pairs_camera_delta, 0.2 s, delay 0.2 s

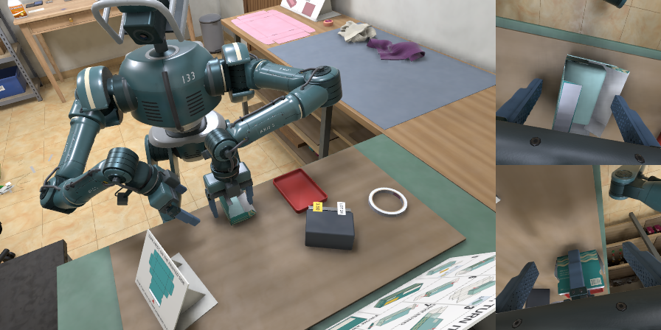R -153 100 827, 54 48 70, -40 -58 71, 110. L -41 110 878, 10 75 66, 91 -33 24, 90. Base. Camera 693, -9 -74 -66

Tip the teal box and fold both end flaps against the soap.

L: position x=+2 y=-6 z=-4 | base forward=+0 left=+0 turn_left=+0.0
